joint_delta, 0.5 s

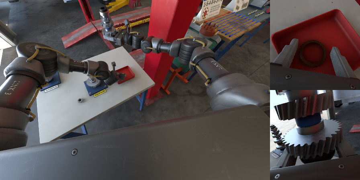R joints 78 16 -96 65 13 11 -96, 760 55 281, 50 86 1, 86 -50 0, 63. L joints 85 10 -123 94 -29 -47 -40, 619 19 27, 68 -25 -69, -35 -94 0, 66. Torso joints 734. Base. Camera 120 -11 613, 49 -9 -87, -17 -98 0

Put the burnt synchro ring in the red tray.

R504505501513503492499490 L569516546567389516583500 B500500500
